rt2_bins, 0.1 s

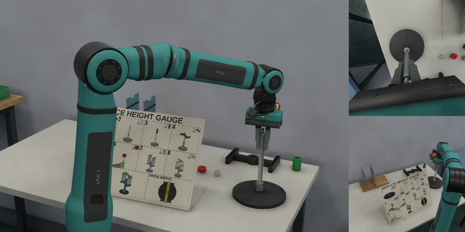R 527 -379 187, 0 0 -100, -2 100 0, 15. Camera -1015 -723 840, 87 37 -34, 39 -92 0

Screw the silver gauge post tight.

0 128 128 128 128 128 88 255
